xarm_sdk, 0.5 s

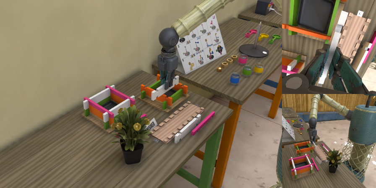R 722 -166 170, -1 0 -100, -98 18 1, 11. Base. Camera 224 890 911, 43 -70 -57, -85 -52 0
arm.set_servo_cartesian([722.4, -166.5, 169.8, 179.5, -0.3, -100.5])
arm.set_gripper_position(85)
base.move(0.0, 0.0, 0.0)

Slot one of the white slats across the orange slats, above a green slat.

arm.set_servo_cartesian([810.8, -248.1, 153.6, 179.9, -0.6, -99.6])
arm.set_gripper_position(0)
base.move(0.1, 0.0, 0.0)
